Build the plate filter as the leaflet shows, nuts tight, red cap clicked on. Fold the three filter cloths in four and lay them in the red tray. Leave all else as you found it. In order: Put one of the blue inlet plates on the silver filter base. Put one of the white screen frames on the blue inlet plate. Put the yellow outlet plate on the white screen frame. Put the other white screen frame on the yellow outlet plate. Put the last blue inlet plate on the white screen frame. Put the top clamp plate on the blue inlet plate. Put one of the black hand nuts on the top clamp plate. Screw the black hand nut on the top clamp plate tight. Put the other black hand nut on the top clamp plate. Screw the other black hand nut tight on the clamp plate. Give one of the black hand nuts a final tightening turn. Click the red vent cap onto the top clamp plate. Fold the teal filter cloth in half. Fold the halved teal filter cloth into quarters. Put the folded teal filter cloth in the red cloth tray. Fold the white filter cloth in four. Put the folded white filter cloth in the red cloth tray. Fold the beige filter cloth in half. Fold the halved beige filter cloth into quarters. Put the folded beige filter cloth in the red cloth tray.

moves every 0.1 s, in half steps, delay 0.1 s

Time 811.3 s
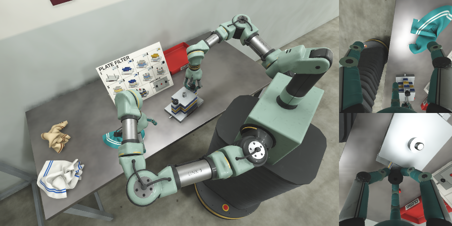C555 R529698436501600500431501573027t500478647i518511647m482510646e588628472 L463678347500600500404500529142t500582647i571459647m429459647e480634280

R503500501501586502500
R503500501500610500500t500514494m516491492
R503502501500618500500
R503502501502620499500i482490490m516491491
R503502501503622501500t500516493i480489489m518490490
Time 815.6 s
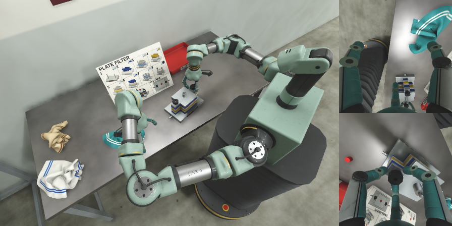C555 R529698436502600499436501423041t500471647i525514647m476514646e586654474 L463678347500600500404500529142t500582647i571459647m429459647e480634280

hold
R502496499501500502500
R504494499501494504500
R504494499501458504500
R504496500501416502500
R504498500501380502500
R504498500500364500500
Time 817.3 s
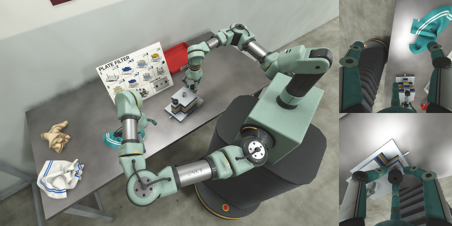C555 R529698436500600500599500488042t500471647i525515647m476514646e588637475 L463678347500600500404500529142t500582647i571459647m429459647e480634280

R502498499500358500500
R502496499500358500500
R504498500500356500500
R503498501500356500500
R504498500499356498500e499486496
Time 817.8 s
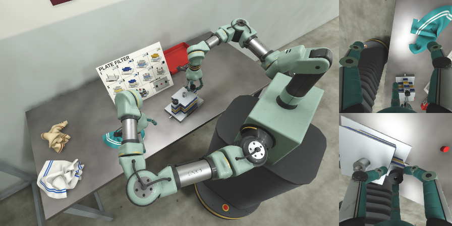C555 R529698436500600500574500568042t500471647i525515647m476514646e588633474 L463678347500600500404500529142t500582647i571459647m429459647e480634280

R502496499500358500500
R502498499500358500500
R502498499500358500500
R504498500500358500500
R504498500500364500500
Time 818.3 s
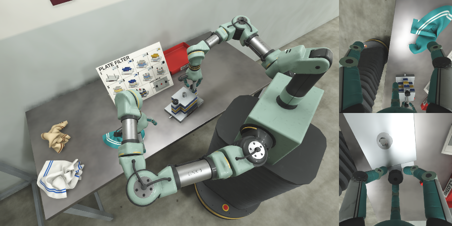C555 R529698436500600500478500597042t500471647i525515647m476514646e588628473 L463678347500600500404500529142t500582647i571459647m429459647e480634280

R504498500500400500500
R503496501500442500500
hold
hold
hold
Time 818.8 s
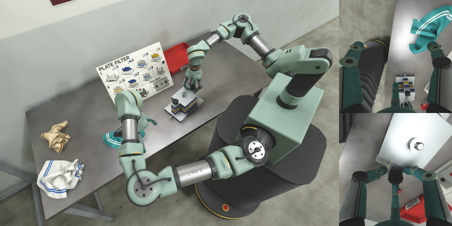C555 R529698436500600500431500573042t500471647i525515647m476514646e588626472 L463678347500600500404500529142t500582647i571459647m429459647e480634280

hold
Rt500506500i495497500m503498501
hold
Rt500506500i495497500m504498501
Rt500506500i495497500m505497500
Rt500501500i495497500m506497500
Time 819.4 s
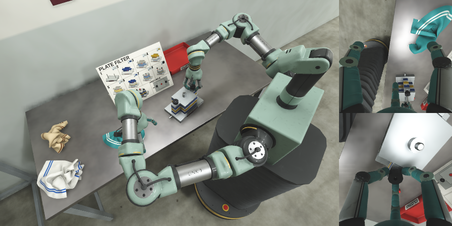C555 R529698436500600500431500572032t500476647i520512647m479512647e588626472 L463678347500600500404500529142t500582647i571459647m429459647e480634280

Rt500500499i499499499m506497499
Rt500506497i494496497m506497497
Rt500513495i487492493m513493493
Rt500515494i484491492m515491492
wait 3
R504498500500524500500
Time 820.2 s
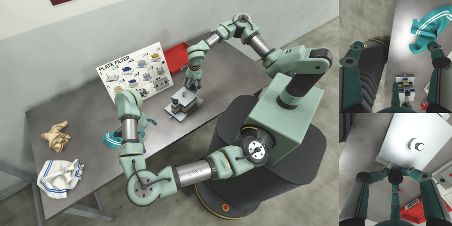C555 R529698436500600500431500572027t500478647i519511647m482511647e588626472 L463678347500600500404500529142t500582647i571459647m429459647e480634280

R504500500500560500500
R504500500500594500500
R503500501500614500500
R503502501501620502500i483492492m514490492
R503502501501622502500t500515494i481491491m516488491
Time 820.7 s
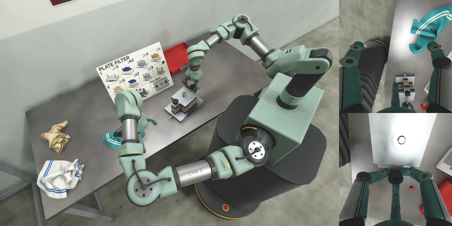C555 R529698436501600500471500596027t500479646i519510647m482511647e588628473 L463678347500600500404500529142t500582647i571459647m429459647e480634280

R504502500501622502500t500517493i479490489m518487489
R504502500500622500500t500518492i478489488m519487488
R504500500500622500500
R504500500500622500500
R504500500501622502500i478490488
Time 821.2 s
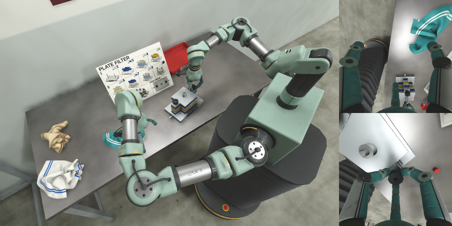C555 R529698436500600500557500582026t500479646i519510646m482511646e588632474 L463678347500600500404500529142t500582647i571459647m429459647e480634281

R504500500501622502500
R504500500501622502500
R504502500500622500500
R504500499500622500500
R504500499500622500500
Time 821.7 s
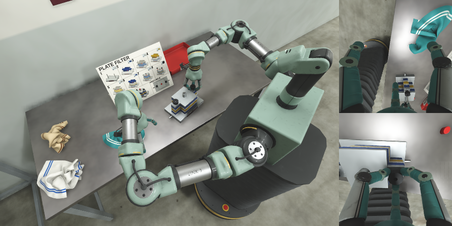C555 R529698436500600500599500514026t500479646i519510646m482511646e588636474 L463678347500600500404500529142t500582647i571459647m429459647e480634280

R504500499500622500500
R504500499500622500500
R504500499500622500500
R504500499500622500500
R504500499500622500500
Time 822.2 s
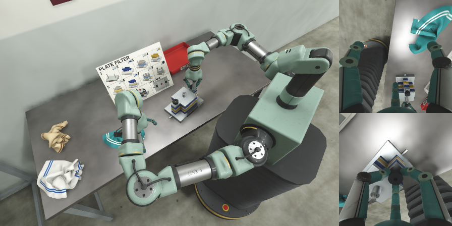C555 R529698436500600501583500444026t500479646i519510646m482511646e588640475 L463678347500600500404500529142t500582647i571459647m429459647e480634280

R504500499500622500500m519486488
R504500499500622500500
R504500499500622500500
R504498499501622502500
R504498499501622502500
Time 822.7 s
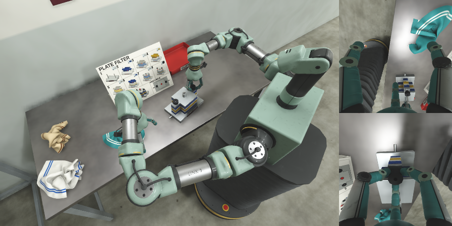C555 R529698436500600500507500400026t500479646i518510646m482511646e587646475 L463678347500600500404500529142t500582647i571459647m429459647e480634280

R504498499501622502500
R502500499500622500500t500514494i482493491m516488491
R502500499500596500500t500513495i484494493m514489493
R502500499500560500500m514489492
Rt500515494i482492491m516488491
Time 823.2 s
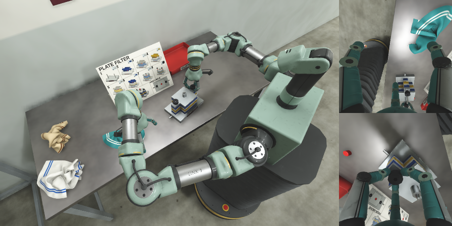C555 R529698436500600501440501420027t500479647i518510646m481510647e586651474 L463678347500600500404500529142t500582647i571459647m429459647e480634280

Rt500517493i480491490m519487489
Rt500518492i479490489m520486488
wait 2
Rt500510496i488494495m512492494
Rt500501500i499499500m501499500
Rt500499500i501501500m499501500
Rt500498500i502501500m498501500
Rt500497500i503502500m497502500
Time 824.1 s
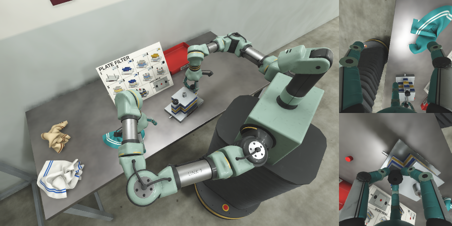C555 R529698436501600501437501423030t500477647i519511647m480511647e586652474 L463678347500600500404500529142t500582647i571459647m429459647e480634280

Rt500494500i505503500m495503500
Rt500494499i505503500
Rt500496499
Rt500499500m499501500
hold
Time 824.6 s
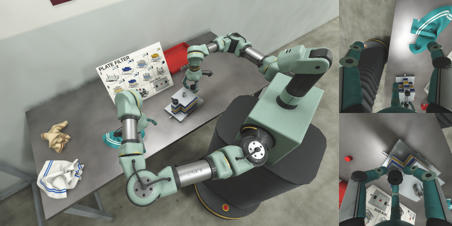C555 R529698436501600501437501422043t500471647i525514647m475514647e586652474 L463678347500600500404500529142t500582647i571459647m429459647e480634280

hold
R502494499498502501500
R502494499498482501500
R502494499498442501500
R502496499498400501500
R503496501498374501500
R504498500500362500500
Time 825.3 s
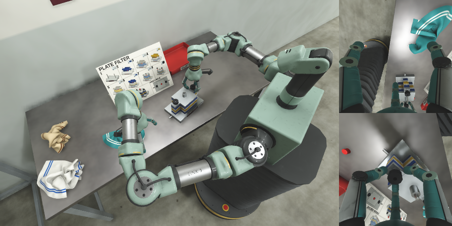C555 R529698436500600500464500407043t500471647i525514647m475514647e587648475 L463678347500600500404500529142t500582647i571459647m429459647e480634280

R504498500501358502500
R504498499501358502500
R502498499500358500500
R503498501500358500500
R503498501500358500500e499474496
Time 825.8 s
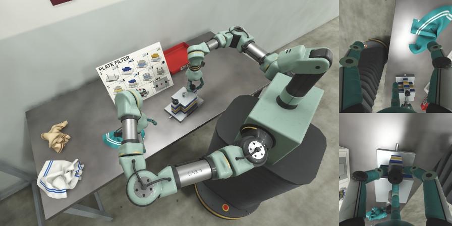C555 R529698436500600500554500416043t500471647i525514647m475514647e587641475 L463678347500600500404500529142t500582647i571459647m429459647e480634280

R503496501500358500500
R504498500500358500500
R504496500500358500500
R504498499500356500500
R502496499500356500500
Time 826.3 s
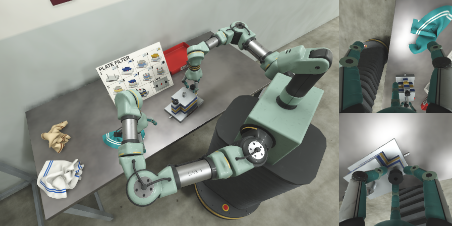C555 R529698436500600500599500486043t500471647i525514647m475514647e588637474 L463678347500600500404500529142t500582647i571459647m429459647e480634280

R502498499500356500500
R503498501500358500500
R504498500499358498500
R504496500500358500500
R504498500500358500500
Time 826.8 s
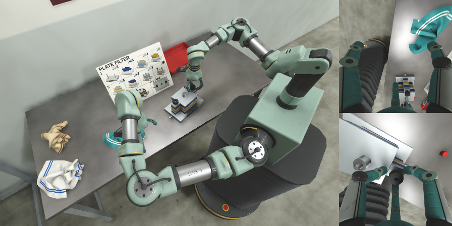C555 R529698436501600501560499580043t500471647i525514647m475514647e588630473 L463678347500600500404500529142t500582647i571459647m429459647e480634280

R503498501500358500500
R502498499500358500500
R502498499499358498500
R502496499500358500500
R504498500500376500500
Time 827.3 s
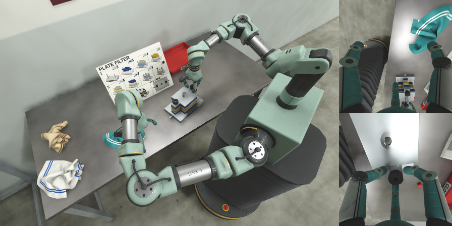C555 R529698436500600501470499595043t500471647i525514647m475514647e588626472 L463678347500600500404500529142t500582647i571459647m429459647e480634280

R503496501500416500500
hold
R503498501
hold
hold
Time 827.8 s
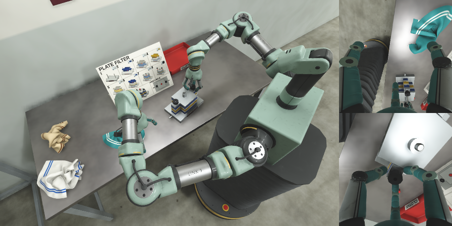C555 R528698436500600501430499572043t500471647i525514647m475514647e588624471 L463678347500600500404500529142t500582647i571459647m429459647e480634280

Rt500504500i497498500m504498500
Rt500506500i495498500m505497500
Rt500506500m505497500
Rt500506500i495498500m505497500
Rt500506500i496497500m505497500
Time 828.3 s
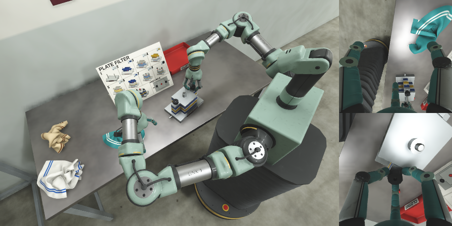C555 R528698436500600501430500572032t500476647i521513647m479512647e588624471 L463678347500600500404500529142t500582647i571459647m429459647e480634280

Rt500501500i496497500m501500500
Rt500504498i497498498m505497498
Rt500510495i489493494m513493493
Rt500516492i482490490m520488489
Rt500513494i486492493m516491492
hold
Rt500512495
Ri486493493m515490492
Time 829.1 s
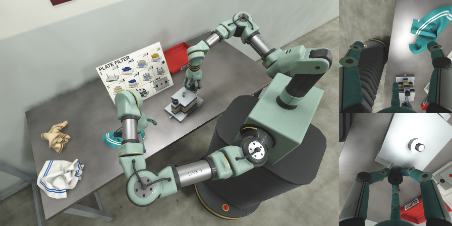C555 R529698436500600501430500572027t500479647i519511646m481511647e588624471 L463678347500600500404500529142t500582647i571459647m429459647e480634280

hold
Rt500513495i485492493m516490492
Rt500513494m517489491
Rt500514494i484492492
hold
R504496500500516500500i483492491m518489490
R504498500498550501500t500515493m518488490
R504498500499584503500
R504500500499608503500i482492491
R504500499501618502500
R504502499501622502500
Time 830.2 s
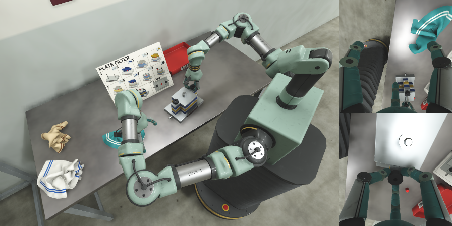C555 R529698436499600500466500594027t500479646i518511646m481511647e588626472 L463678347500600500404500529142t500582647i571459647m429459647e480634280

R504502499500622500500
R504502500500622500500t500515493i481491490m519487489
R504502500500622500500t500516493i480490489m521486488
R504502499501622502500
R504502499501622502500m520486488
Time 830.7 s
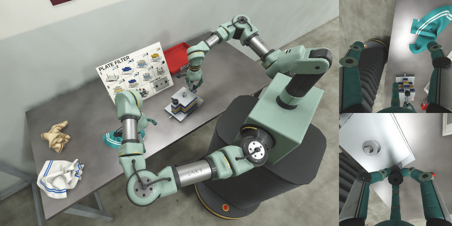C555 R528698436500600501538499593027t500480646i518511646m481511646e588629473 L463678347500600500404500529142t500582647i571459647m429459647e480634280

R504500499501622502500
R504500499501622502500
R504502499501622502500
R504502499501622502500
R504500499499622503500
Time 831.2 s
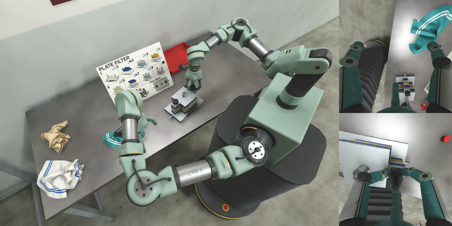C555 R528698436500600502596500528026t500480646i519511646m482511646e587633474 L463678347500600500404500529142t500582647i571459647m429459647e480634280

R504500499499622503500
R503500497501622502500
R503500497500622500500
R503500497500622500500i479492489
R503500497501622502500
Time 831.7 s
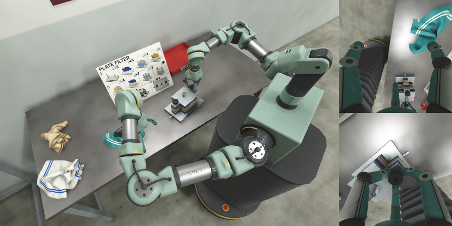C555 R529698436500600501586501448026t500479646i519510646m482511646e587638474 L463678347500600500404500529142t500582647i571459647m429459647e480634280

R503500497501622502500
R503500497501622502500
R501500497499622503500
R501500497500622500500
R501500497500622500500
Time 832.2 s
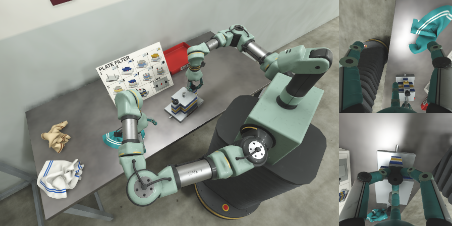C555 R529698436500600501521501402027t500479646i518511646m481511646e587643475 L463678347500600500404500529142t500582647i571459647m429459647e480634280

R501500497500622500500
R501500497501622502500
R501498497501606502500
R501498497501570502500
hold
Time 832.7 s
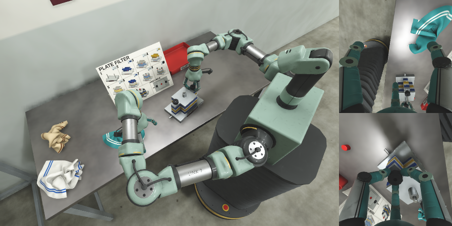C555 R529699436501600501445501417026t500479646i518511646m481511646e586648474 L463678347500600500404500529142t500582647i571459647m429459647e480634280

hold
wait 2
R500498500500500500500
Rt500512495i485495494m514490493
Rt500504499i496498499m504497499
Rt500499500i501500500m499500500
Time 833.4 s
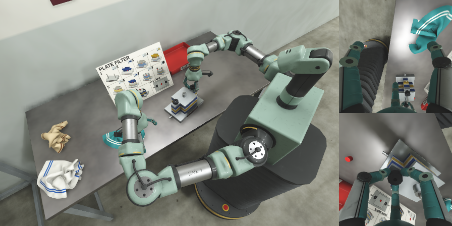C555 R529698436501600501437501423028t500478647i519511646m481511647e586648474 L463678347500600500404500529142t500582647i571459647m429459647e480634280

Rt500498500i502501500m498501500
R502500499t500497499i502502499m497502499
Rt500496500i503503500m496502500
Rt500494499i505504500m496503500
Ri504502501
Rt500498500
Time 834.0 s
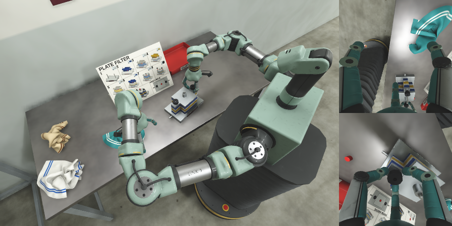C555 R529699436501600501437501422040t500472647i524514646m476513646e586649474 L463678347500600500404500529142t500582647i571459647m429459647e480634280

hold
hold
R502496499499500503500
R500494500497490503500
R500494500496454501500
R502496499498412501500
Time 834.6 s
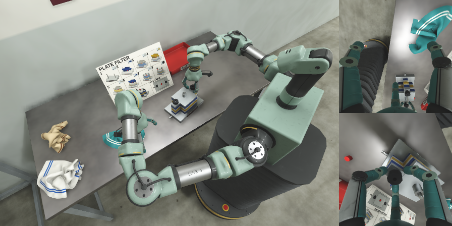C555 R528698436500600500437500422042t500471647i525514647m475514646e586649475 L463678347500600500404500529142t500582647i571459647m429459647e480634280

R503496501500380500500
R504498499500364500500
R503496501500360500500
R504498500500358500500
R503496501500358500500
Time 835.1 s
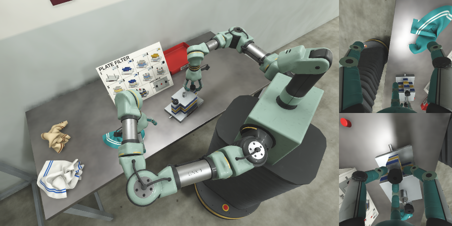C555 R528698436500600500514500401042t500471647i525514647m475514646e587642475 L463678347500600500404500529142t500582647i571459647m429459647e480634280

R504498500500356500500
R504498499500356500500
R502498499500358500500
R502498499500358500500
R503496501500358500500
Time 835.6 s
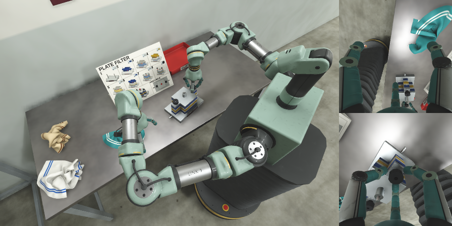C555 R528698436500600500584500446042t500471647i525514647m475514646e587637474 L463678347500600500404500529142t500582647i571459647m429459647e480634280

R504496500500358500500
R504496500500358500500
R504498500500358500500
R502498499500356500500
R502498499500356500500
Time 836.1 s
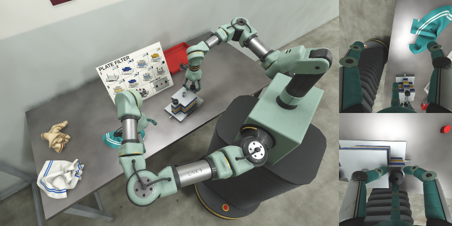C555 R528698436500600501589499547042t500471647i525514647m475514646e587630473 L463678347500600500404500529142t500582647i571459647m429459647e480634280

R504498500499358498500
R503498501500358500500
R504498500500358500500
R503496501500358500500
R504498500500358500500
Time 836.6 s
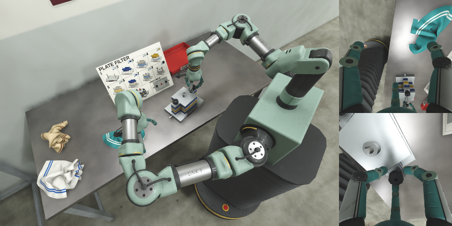C555 R528698436500600501513499599042t500471647i525514647m475514646e588626472 L463678347500600500404500529142t500582647i571459647m429459647e480634280

R503498501500358500500
R502498499500366500500
R504498499499404498500
R502496499500444500500
hold
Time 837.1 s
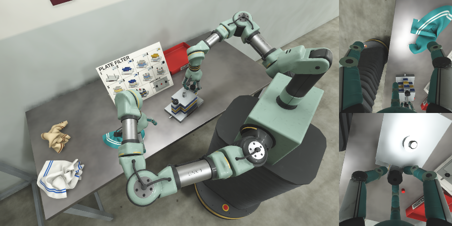C555 R528698436500600501437499578042t500471647i525514647m475514646e588623471 L463678347500600500404500529142t500582647i571459647m429459647e480634280

hold
R504498500
Rt500501500i499500500
Rt500505500i495498500m504498500
Rt500505500
Rt500505500i495497500m504498500
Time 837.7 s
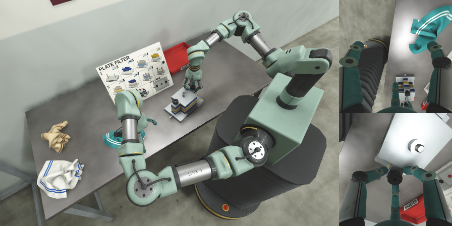C555 R528698436499600501430499571038t500474647i523514647m477514647e588623471 L463678347500600500404500529142t500582647i571459647m429459647e480634280

Rt500505500i495497500m504498500
Rt500505500i496497500m504497500
Rt500501500i495497500m500499500
Rt500504498i495497498m505497498
Rt500510495i487492493m513492493
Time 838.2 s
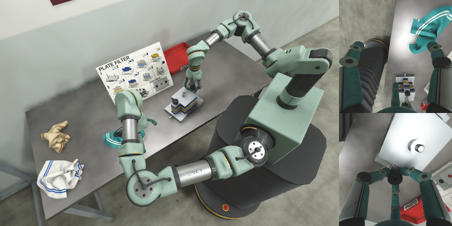C555 R528698436499600501430499571030t500478647i518511648m479512647e588623471 L463678347500600500404500529142t500582647i571459647m429459647e480634280

Rt500515493i482490489m519489490
Rt500512495i486492492m515491493
Rm514492493
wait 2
R503496501500506500500
R503498501500520500500
R503498501500534500500
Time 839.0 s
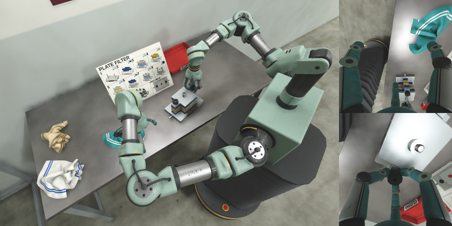C555 R528698436500600500432500573027t500479646i518510646m481512646e588623471 L463678347500600500404500529142t500582647i571459647m429459647e480634280

R503500501500546500500
R503500501500552500500
R503502501500554500500
R503502501500554500500
R503504501500552500500t500512495m513490493
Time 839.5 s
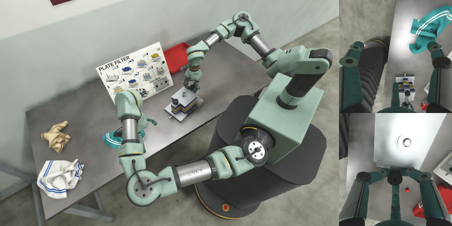C555 R528698436500600500459500591027t500479646i518510646m481512646e587624471 L463678347500600500404500529142t500582647i571459647m429459647e480634280

R503502501500552500500t500514494i483491491m515489492
R503502501500552500500t500515493i482490490m517488491
R503500501500554500500t500516493i481490489m519487490
R503500501501554502500
R504500500501554502500
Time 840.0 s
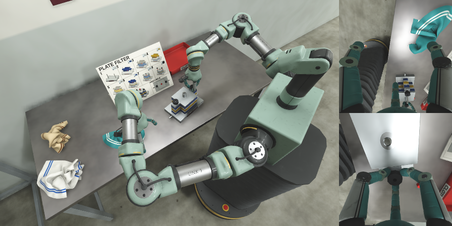C555 R528699436501600500490500599027t500479646i517510646m481511646e587625471 L463678347500600500404500529142t500582647i571459647m429459647e480634281

R504500500501552502500
R504502500500552500500
R504500500500552500500
R504500500500554500500
R504500500500554500500
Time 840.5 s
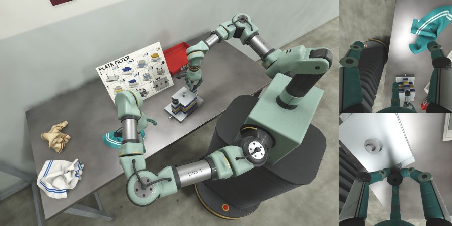C555 R528699436500600501529499596027t500479646i517510646m480511646e588627472 L463678347500600500404500529142t500582647i571459647m429459647e480634281

R504500500500554500500
R504500500500554500500
R504500500500554500500
R504502500500552500500
R504500500500552500500
